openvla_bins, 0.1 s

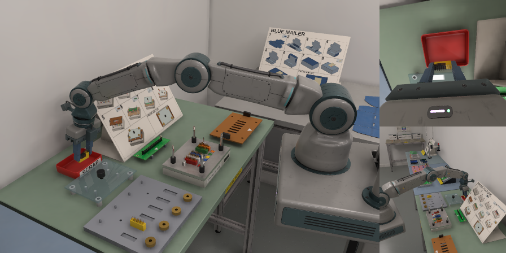R -360 92 1186, -17 85 50, 49 -37 79, 43. Base. Camera 725, 0 -88 -48

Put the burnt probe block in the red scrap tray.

128 129 128 128 128 129 76 128 128 128
